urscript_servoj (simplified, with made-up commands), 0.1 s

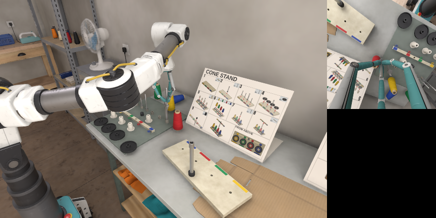R joints 106 50 -86 72 -88 103 118, 626 -319 189, 0 1 -100, 10 100 1, 3, tips 0 -8 199, 6 4 199, -8 5 199. Torso joints 283. Base. Camera 73 -961 630, 55 67 -50, 75 -66 -6
servoj([1.8418, 0.8783, -1.5010, 1.2550, -1.5275, 1.7963, 2.0517])
rq_move(250)
set_thumb([0.000, -0.008, 0.199])
set_index([0.006, 0.004, 0.199])
set_middle([-0.008, 0.005, 0.199])
set_torso([0.283])
set_base([0.000, 0.000, 0.0000])

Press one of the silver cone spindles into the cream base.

servoj([1.8466, 0.9919, -1.4990, 1.2565, -1.5523, 1.8144, 1.9367])
rq_move(255)
set_thumb([0.000, 0.001, 0.196])
set_index([-0.003, -0.001, 0.195])
set_middle([0.002, -0.003, 0.194])
